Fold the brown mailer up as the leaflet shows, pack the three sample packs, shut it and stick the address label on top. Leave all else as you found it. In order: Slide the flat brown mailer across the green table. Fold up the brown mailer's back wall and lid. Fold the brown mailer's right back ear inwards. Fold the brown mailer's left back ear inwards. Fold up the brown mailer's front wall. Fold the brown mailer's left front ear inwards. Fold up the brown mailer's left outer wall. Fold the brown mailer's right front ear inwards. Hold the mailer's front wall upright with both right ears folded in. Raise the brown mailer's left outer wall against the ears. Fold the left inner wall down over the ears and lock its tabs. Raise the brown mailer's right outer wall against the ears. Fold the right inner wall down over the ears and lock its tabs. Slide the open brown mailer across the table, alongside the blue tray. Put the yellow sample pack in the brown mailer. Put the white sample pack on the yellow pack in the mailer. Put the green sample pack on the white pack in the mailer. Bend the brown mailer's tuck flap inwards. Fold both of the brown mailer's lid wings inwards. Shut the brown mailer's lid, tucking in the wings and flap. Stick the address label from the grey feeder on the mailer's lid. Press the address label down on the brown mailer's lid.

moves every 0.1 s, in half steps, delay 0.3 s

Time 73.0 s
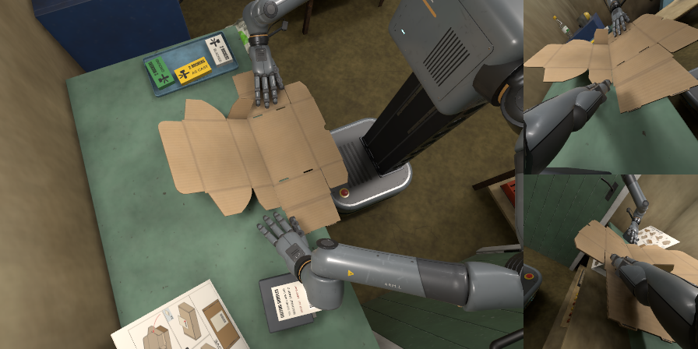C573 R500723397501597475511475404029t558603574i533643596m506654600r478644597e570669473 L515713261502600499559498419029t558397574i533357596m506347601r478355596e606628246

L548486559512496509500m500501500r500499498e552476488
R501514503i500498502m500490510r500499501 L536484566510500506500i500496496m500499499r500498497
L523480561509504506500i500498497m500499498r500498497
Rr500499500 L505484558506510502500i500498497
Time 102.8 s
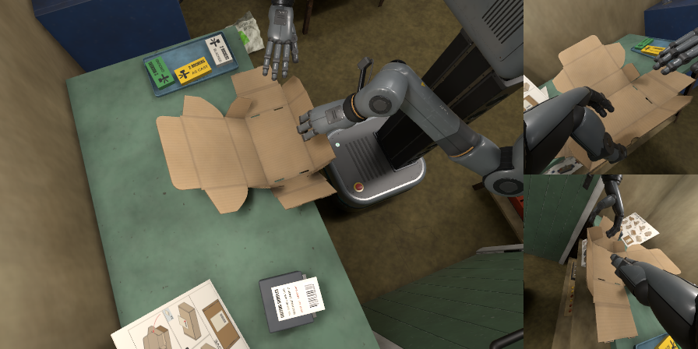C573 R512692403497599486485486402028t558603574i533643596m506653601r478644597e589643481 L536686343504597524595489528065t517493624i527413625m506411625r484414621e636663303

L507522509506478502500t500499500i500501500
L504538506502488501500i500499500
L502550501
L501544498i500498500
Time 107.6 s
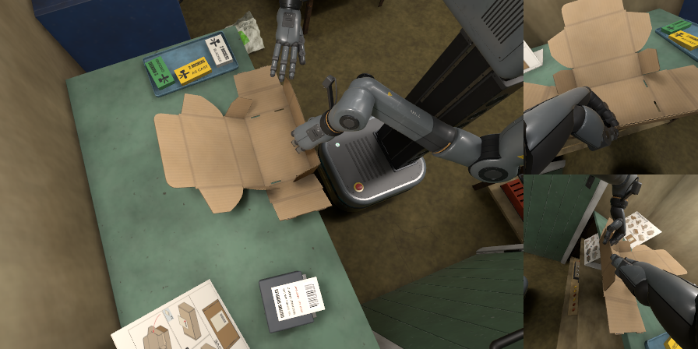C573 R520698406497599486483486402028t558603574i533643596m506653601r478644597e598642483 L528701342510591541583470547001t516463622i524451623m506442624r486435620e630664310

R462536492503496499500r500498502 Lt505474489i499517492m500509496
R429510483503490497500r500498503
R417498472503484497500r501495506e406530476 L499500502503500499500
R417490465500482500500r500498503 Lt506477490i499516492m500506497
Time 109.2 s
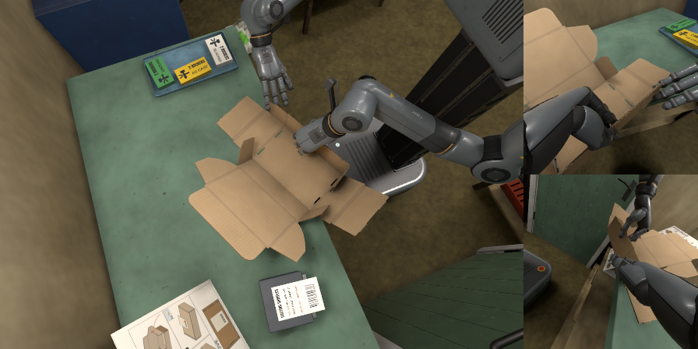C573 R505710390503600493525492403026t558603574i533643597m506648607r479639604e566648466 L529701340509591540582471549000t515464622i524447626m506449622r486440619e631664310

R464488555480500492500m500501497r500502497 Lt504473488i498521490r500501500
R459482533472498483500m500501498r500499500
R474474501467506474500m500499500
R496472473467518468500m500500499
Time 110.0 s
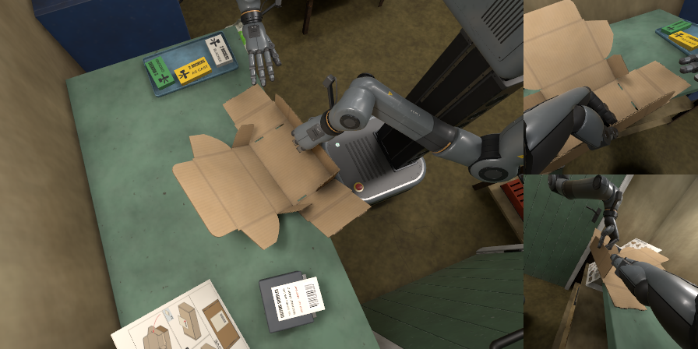C573 R499705401517590460504459409028t558603574i533643597m506652603r478644598e568648467 L528701342509591540583470547000t515463622i524448625m506448622r486440619e630664310

R470490433488518453500 Lm500505498r500501500
R466492429491516451500m500501498r500503497
R462490427494516450500
R462490433495516453500r500503496
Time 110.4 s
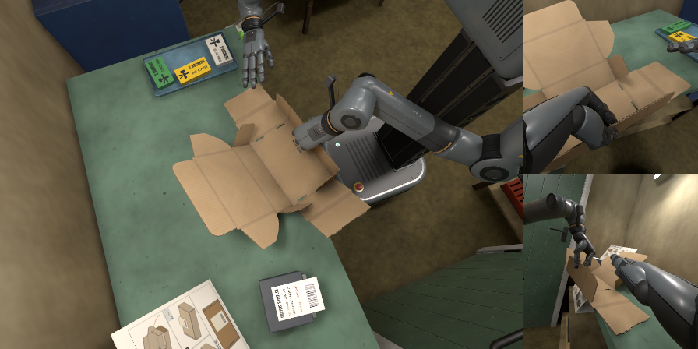C573 R500699389533573440473446420027t558603574i533643597m506651605r478642600e568652460 L529700342509591540583471547000t515463622i524448625m506448622r486440619e630664310

R474494458496510471500m500501499r500502497
R491498486m500501499r500501499
Rm500501498r500499500 Lt504477490i499518492m500504498
Rm500502497 Lt503483494i499514494m500503499
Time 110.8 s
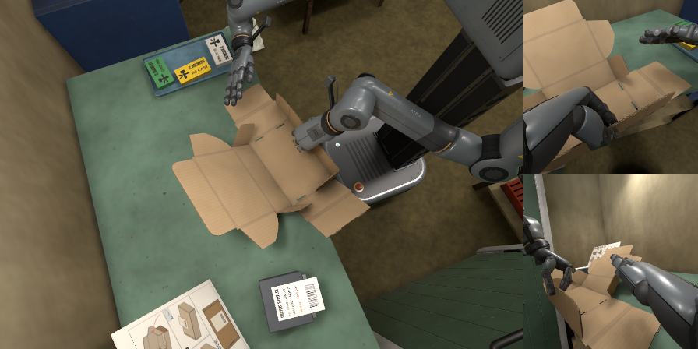C573 R492696374550553432446457427026t558603574i533643597m506649606r478644597e558652449 L528701342509591540583471547000t515463622i524448625m506448622r486441619e630664310

R503498510m500501498 L499500502
R515492549m500501499 L491500507500506500500
R527488590501500503500m500505494 L483500515500510500500t504479491i499516493m500503498
R526496603507494516500m500505494 L485500516500510500500t504476490i499518492m500504498
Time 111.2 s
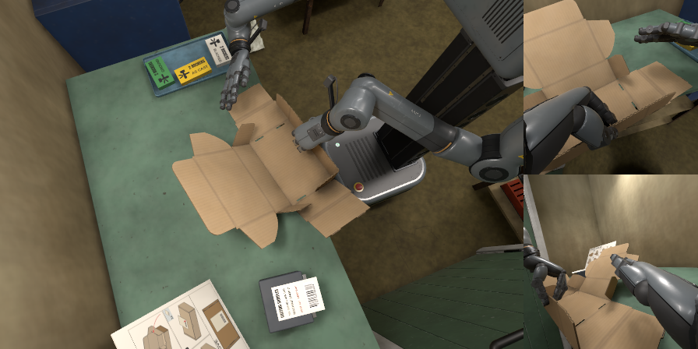C573 R491696372551551431443459428026t558603574i533643597m506648607r478644597e557651447 L528701342509591540583471547000t515463622i524448625m506447622r486441619e630664310

R518510591512488530500e518484552 L489498513500508500500t504473488i498519491r500501500
R506518578516486543500 L491500507t504474488m500505498
R502522572518484548500m500503496 L490500503503504499500t504477490i499518492m500504498
R500520571520482548500 L492500503502504501500t505474488i498519491m500505497
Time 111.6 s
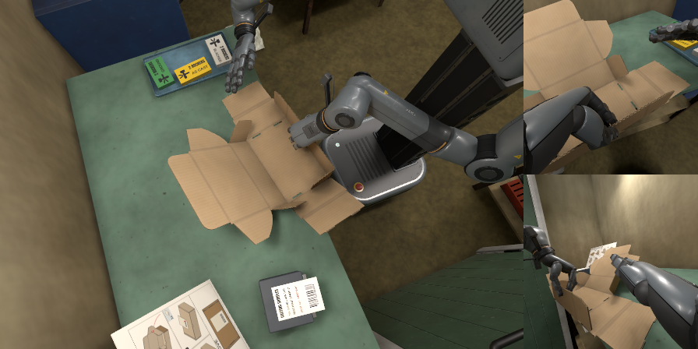C573 R495695388549555433446458427027t558603574i533643597m506650606r478644597e564651457 L526701345511591540585471543000t515463622i524448625m506448622r486441619e627664310

R498516570522482549500 L493500506500504500500e490496492
R499512568522482549500 L495502509500504500500r500501500e486494486
R506512567520486547500 L493500506501506498500e486492482
R543520560523496541500 L487500510501508498500e477490482
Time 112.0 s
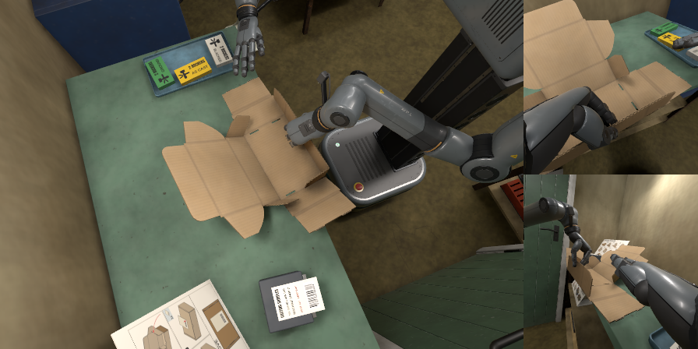C573 R496700404533577446470454416027t558603574i533643597m506650605r478644597e567648466 L524700346512591540587470540000t515462622i524448625m506447622r486442619e625664310

R587530547524506531500 L483500515500510500500e472490485
R612534522521510519500 L483500515500512500500e473492492
R617536498513512510500 L484498513502510501500e477492498
R614540482511512504500 L482500512502510501500
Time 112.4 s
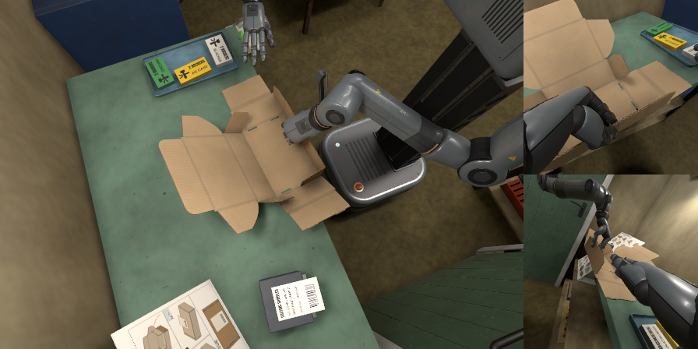C573 R498704419508592461493462408027t558603574i533643597m506650605r478644597e576645475 L522701347515591539588470537000t515462622i524448625m506447622r487443619e621662307

R608540476511510500500 L483502511500508500500
R567524481
R524508492
L499500502
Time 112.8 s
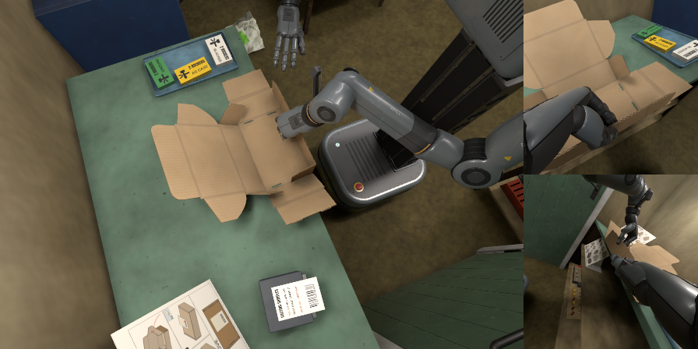C573 R522712421496596473488473405027t558603574i533643597m506650605r478644597e603642483 L518700350517591538591471530000t515462622i524448625m506447622r487443619e616660306

hold
hold
hold
L503500499497502501500t502487495i499510496m500503499
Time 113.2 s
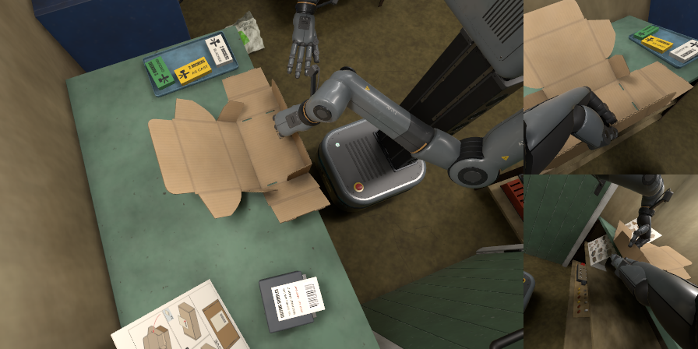C573 R531715419496597476485475404027t558603574i533643597m506650605r478644597e610641483 L517701351517591538591471529000t515462622i524448625m506447622r487443619e615660306

L505502498495500502500t500501500i500501500m500501500
L506502496494500504500i500499500m500499500r500499500
L506500496492500503500t500501500i500498500m500498500r500498500
R500500500 L506502496492500503500t500500499i501494501m500497500r500497500
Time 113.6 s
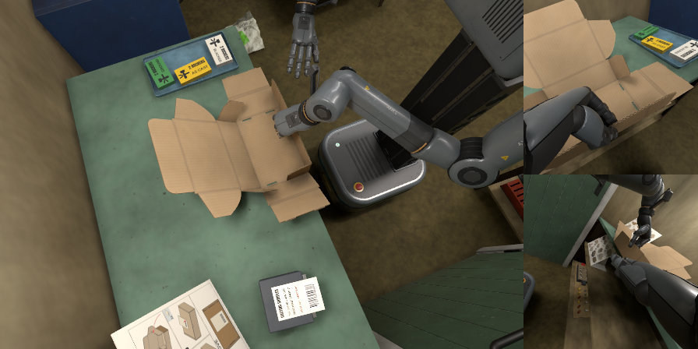C573 R531715419496597476485475404027t558603574i533643597m506650605r478644597e609641483 L517700351517591537591471529000t515462622i524448625m506447622r487443619e615660306

L504502495492500503500t500501499i500496500m500497500r500496500
L504502495494498504500t501507500i501485499m500490501r499491501
L506500496493498506500t502515501i502479498m500486502r499486501
L506500496492500505500t503522500i502478498m500481502r498482501
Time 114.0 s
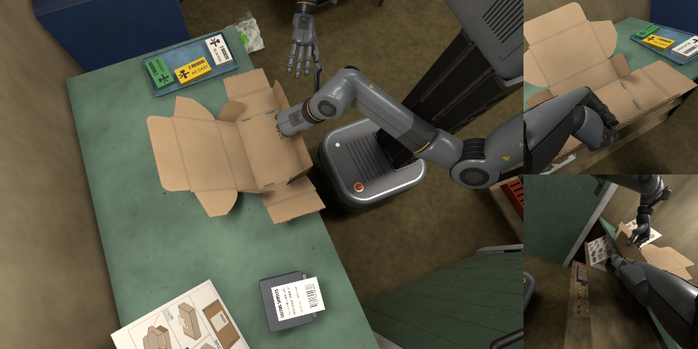C573 R531715419496597476485475404027t558603574i533643597m506650605r478644597e609641483 L518701350514594532592476530004t514467623i524448625m506445622r486441619e616660306

L506502496492500503500t502521500i502481499m500481501r499485501
L505502498492500503500t500517500i502483500m500480500r498482501
L505502498492498503500t500515501i502483501m500481501r499484500
L505500498492498503500t500514501i501486501m500481501r498483499
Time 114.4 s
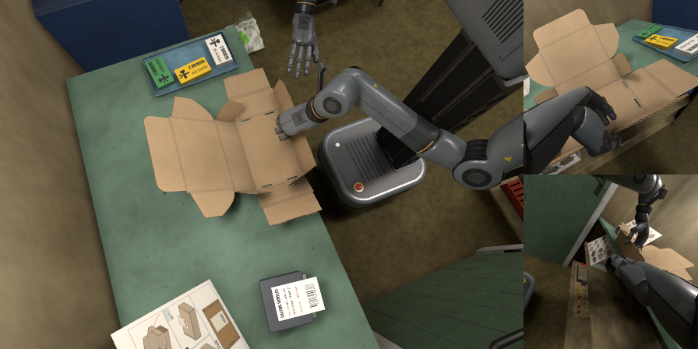C573 R531715419496597476485475404027t558603574i533643597m506650605r478644597e609641483 L519701349511596527593481532034t516480623i526429624m506431624r485427621e618661305

L506500496493500506500t500515499i501485500m500481500r499486500
L506502496493500506500t500511498i501489499r499491500
L506502496492500503500i501492498r499494500
L506502496492500503500i500496499r500496500
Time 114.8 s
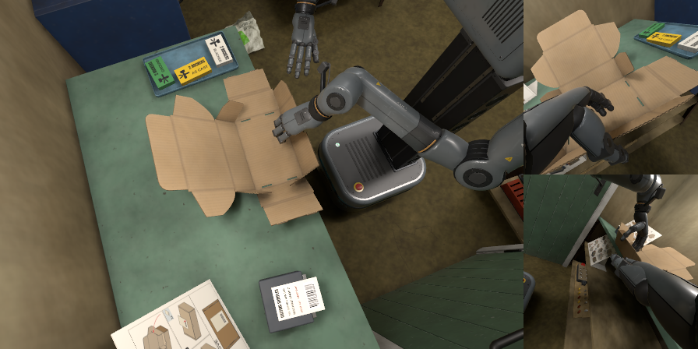C573 R531715419496597476485475404027t558603574i533643597m506650605r478644597e609641483 L520702348508597521593485534079t517502624i528407625m506406625r483406621e619661305

L505502498492498505500
L505502498492498505500
L506500496494500504500
L506502496494500504500
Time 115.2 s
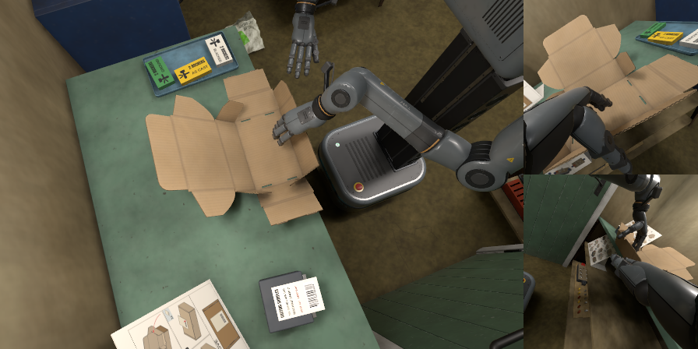C573 R531715419496597476485475404027t558603574i533643597m506650605r478644597e609641483 L521702347505599516593490534096t517512622i529397624m506393625r482395621e621661305

L506502496492498503500
L506502496492498503500
L505506498494500504500
L505518498497500503500
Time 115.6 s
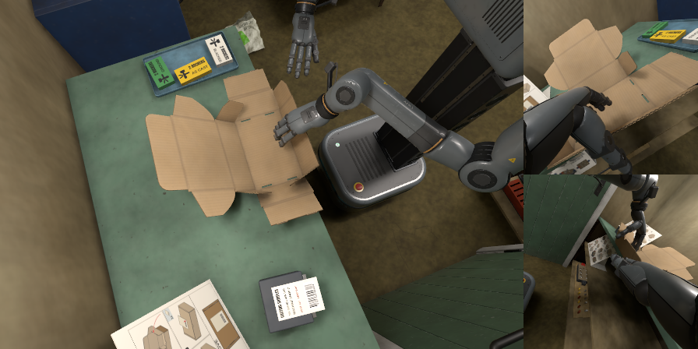C573 R531715419496597476485475404027t558603574i533643597m506650605r478644597e609641483 L522702346501599510593496535096t517513622i529394623m506393625r482393621e622662304

L504530495
L504534495
L504532495
L501524496
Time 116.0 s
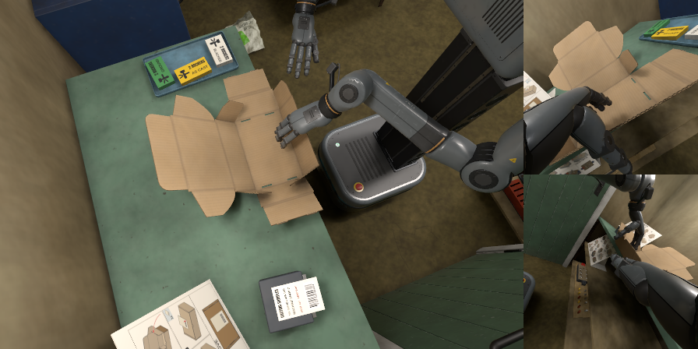C573 R531715419496597476485475404027t558603574i533643597m506650605r478644597e609641483 L524704345498600506593500536096t517513622i529394623m506393625r482393621e624662304

L501516498
L500512500
L500512500
L500514500e496500494
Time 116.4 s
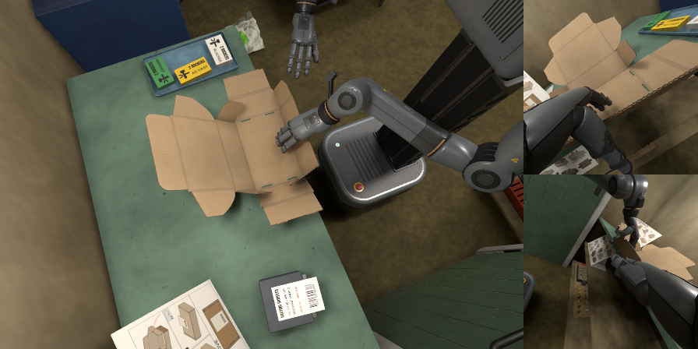C573 R531715419496597476485475404027t558603574i533643597m506650605r478644597e609641483 L524711344498600506593500536096t517513622i529394623m506393625r482393621e625662304

L502516501e496500494
Le498500499
hold
Lm500501501
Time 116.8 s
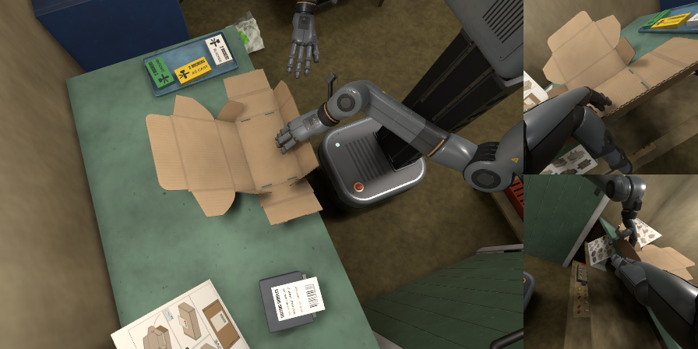C573 R531715419496597476485475404027t558603574i533643597m506650605r478644597e609641483 L524712344497600505593501536096t517513622i529394623m506393624r482393621e625662304

hold
R498502495 Lm500501502
R494510478498502499500 L501514498
R490518460 L500518500
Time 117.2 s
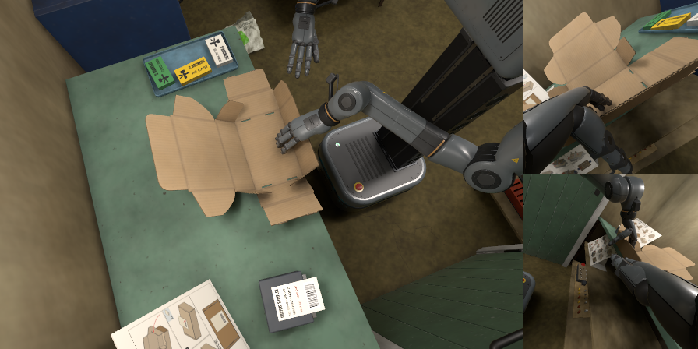C573 R531715419496597476485475404027t558603574i533643597m506650605r478644597e609641483 L524713344496600504593502537096t517513622i529394623m506392624r482393621e625662304

R488520448497504501500 L498522499
R486518447497504501500 L500524500
R478512453 L501526498
R464500460503498499500 L501526498
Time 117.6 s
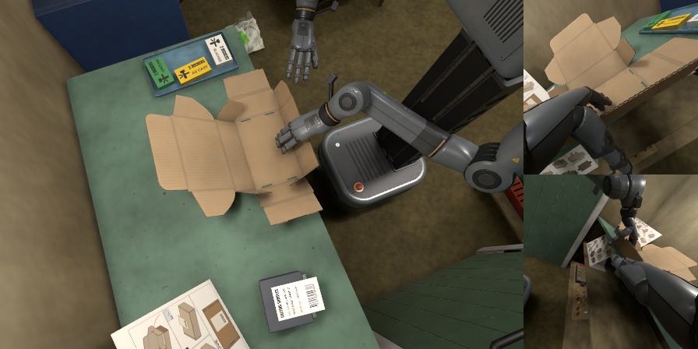C573 R530718413495597475484474405027t558603574i533643597m506650605r478644597e608643482 L524713344495600504593503537096t517513622i529394623m506393624r482393621e626662304

R446482474507492498500
R429466485510488497500
R430464486511484498500r500499501
R436468482509480499500r500500501
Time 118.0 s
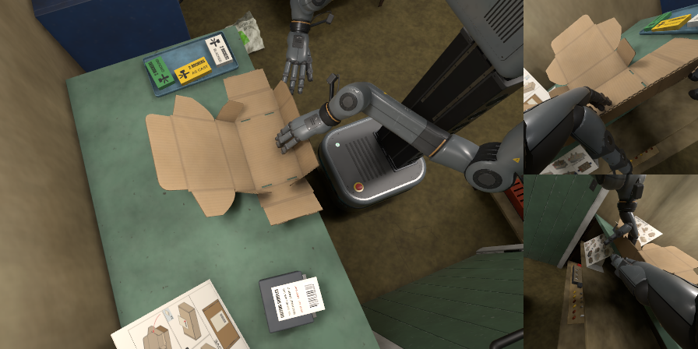C573 R525718404495597475484475405027t558603574i533643597m506650605r478644597e603648477 L524713345494600503593505537096t517513622i529394623m506393624r482393621e626662304

R444476474504476500500r500500501 Lm500503502
R446482462503472499500
R454486452504470500500r500502498 Lm500504503
R465486446506468500500m500505494 Lm500505503
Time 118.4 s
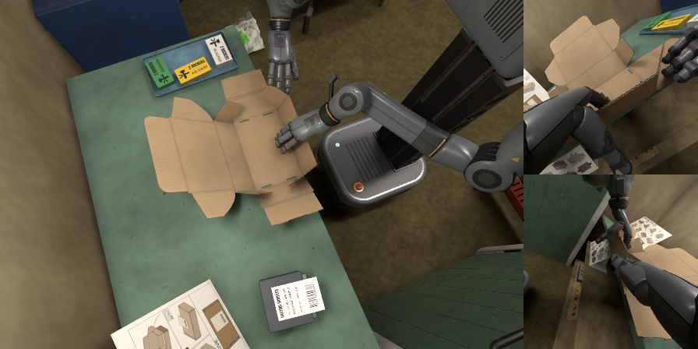C573 R512711401499598482498482402027t558603574i533643597m506650605r478642599e586648476 L524713345494600503593505537096t517513622i529394623m506391624r482393621e626662304

R482488446510470502500m500505493
R495490447516474502500i500501498m500505493 Lm500507502
R502496462514486503500i500504496m500505493 Lm500510503
R502502484506498500500i500503496m500505492 Lm500514503
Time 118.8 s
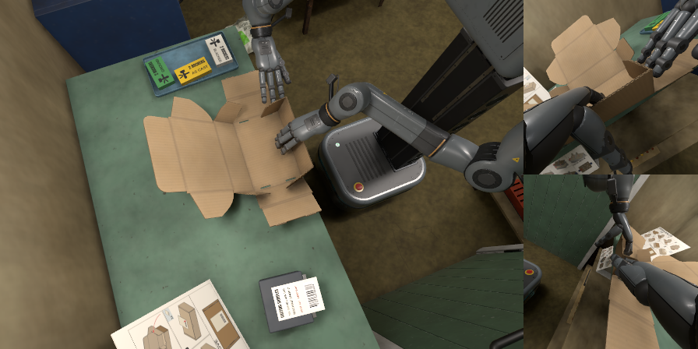C573 R503708392502599486521486403025t558603574i533640600m506649606r478644597e569648468 L524713344494600503593505537096t517513622i529394623m506388624r482393621e626662304

R503510510496514499500m500504492 Lm500516504
R502512533488528498500i501505493 Lm500517504
R503510557490530498500m500501496 Lm500518504
R499504568493524497500m500500498 Lm500519503
